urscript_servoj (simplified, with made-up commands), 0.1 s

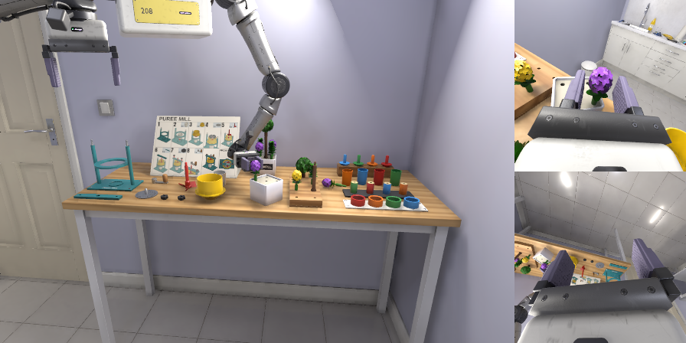R joints 61 43 -65 98 -110 97 -130, 535 -239 478, 0 0 -100, 0 -100 0, 94. L joints 6 32 -107 67 -80 -100 -31, 190 258 140, 100 0 0, 0 -100 4, 46. Torso joints 749. Base. Camera 1245 -190 503, -87 38 -32, 40 92 -1
right: servoj([1.0569, 0.7463, -1.1385, 1.7182, -1.9285, 1.6854, -2.2722])
right: rq_move(0)
left: servoj([0.1129, 0.5639, -1.8666, 1.1735, -1.3927, -1.7467, -0.5383])
left: rq_move(129)
set_torso([0.749])
set_base([0.000, 0.000, 0.0000])

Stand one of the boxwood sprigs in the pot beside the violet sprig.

left: servoj([0.0705, 0.6167, -1.8634, 1.2852, -1.4363, -1.7888, -0.5930])
set_base([0.000, 0.000, 0.0001])
